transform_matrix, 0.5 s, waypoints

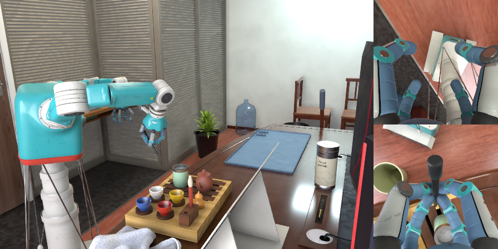R 339 -464 189, -11 40 -91, 91 -33 -26, 10, tips 0 -12 122, 11 0 122, 0 11 122, -11 0 123. L 403 223 108, 0 1 -100, 86 -51 0, 68, tips 0 41 123, 41 0 123, 0 -41 123, -41 0 123. Base. Camera -12 -1563 564, 40 88 -26, 91 -42 -3
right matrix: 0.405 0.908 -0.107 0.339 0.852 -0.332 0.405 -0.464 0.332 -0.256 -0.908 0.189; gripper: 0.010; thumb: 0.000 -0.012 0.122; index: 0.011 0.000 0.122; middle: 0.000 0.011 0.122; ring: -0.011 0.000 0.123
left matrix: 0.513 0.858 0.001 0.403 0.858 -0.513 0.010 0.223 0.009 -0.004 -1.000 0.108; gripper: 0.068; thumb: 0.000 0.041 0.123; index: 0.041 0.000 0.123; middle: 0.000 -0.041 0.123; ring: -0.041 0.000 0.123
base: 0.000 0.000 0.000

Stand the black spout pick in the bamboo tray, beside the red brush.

right matrix: 0.808 0.564 0.171 0.316 0.373 -0.714 0.593 -0.525 0.457 -0.415 -0.787 0.216; gripper: 0.000; thumb: -0.001 -0.004 0.118; index: 0.001 0.002 0.117; middle: -0.005 0.000 0.116; ring: -0.002 0.002 0.118
